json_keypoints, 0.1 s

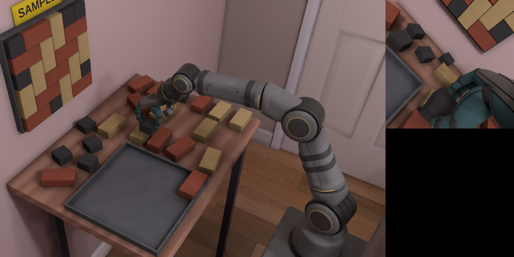R 613 18 94, 0 0 -100, 100 5 0, 38, tips 13 14 104, 17 65 105, 3 65 105. Base. Camera 56 836 940, 34 -67 -66, -86 -50 7
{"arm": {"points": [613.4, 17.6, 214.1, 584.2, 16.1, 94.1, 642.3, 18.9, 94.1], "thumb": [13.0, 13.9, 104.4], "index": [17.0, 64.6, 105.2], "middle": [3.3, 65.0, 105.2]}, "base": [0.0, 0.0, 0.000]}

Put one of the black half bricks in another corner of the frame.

{"arm": {"points": [633.0, 76.9, 203.7, 611.3, 75.9, 83.7, 654.7, 77.8, 83.7], "thumb": [14.8, 39.2, 97.5], "index": [16.8, 48.7, 101.5], "middle": [3.6, 55.4, 102.5]}}
